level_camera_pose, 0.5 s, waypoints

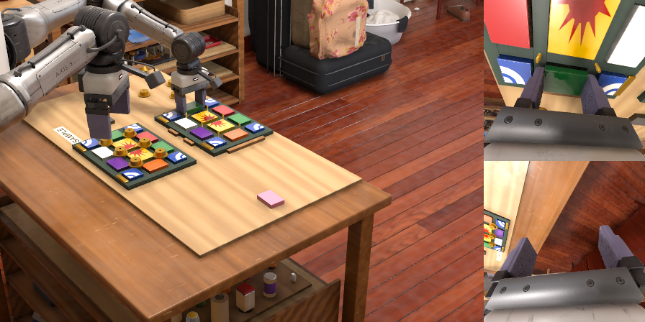R -247 633 1281, 0 100 0, -19 0 -98, 94. L -153 948 2012, 0 100 0, -77 0 -63, 55. Base. Camera 991, 0 49 87, 100 1 0
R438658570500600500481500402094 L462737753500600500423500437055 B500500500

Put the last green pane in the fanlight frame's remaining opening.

L462739753500600500422500437070
